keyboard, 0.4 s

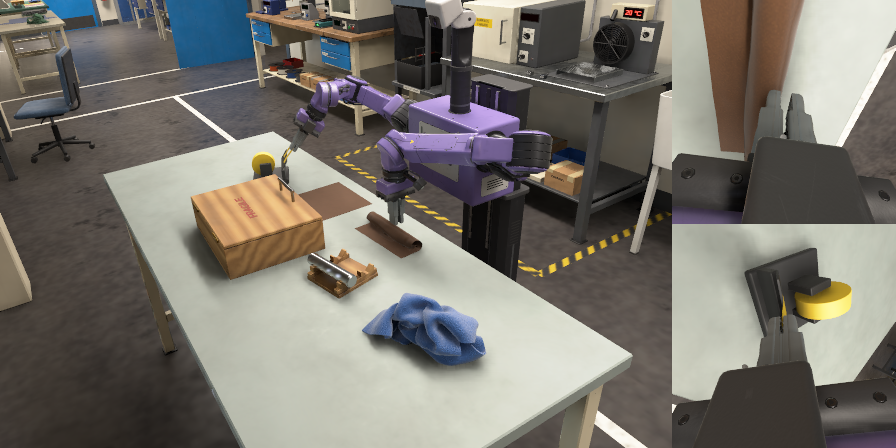R -191 642 1720, -60 79 -6, -79 -61 -7, 1. L 113 719 1307, 0 100 0, 86 0 50, 8. Base. Camera 1644, -4 48 87, 100 8 0

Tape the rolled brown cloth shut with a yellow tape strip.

R> x1 L> a8 s5
